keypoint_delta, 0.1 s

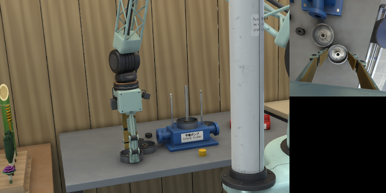R -82 506 1382, 0 100 0, 25 0 -97, 85. Camera 536, -1 21 98, 100 6 0

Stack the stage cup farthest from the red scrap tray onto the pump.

R501495500502501490497501509
